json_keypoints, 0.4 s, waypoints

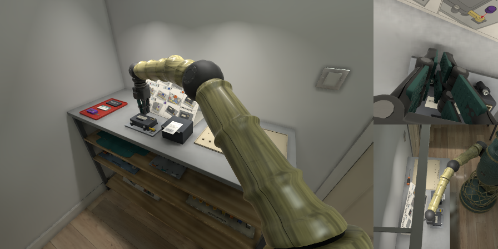R 974 87 50, 0 -1 -100, -65 -76 0, 8. Base. Camera 138 -16 490, 82 -15 -55, -17 -98 0
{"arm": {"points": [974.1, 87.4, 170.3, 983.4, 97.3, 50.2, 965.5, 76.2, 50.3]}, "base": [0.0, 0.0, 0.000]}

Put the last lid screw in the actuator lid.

{"arm": {"points": [974.3, 87.3, 166.0, 988.5, 102.9, 45.9, 960.8, 70.4, 46.0]}, "base": [-0.1, 0.0, 0.000]}
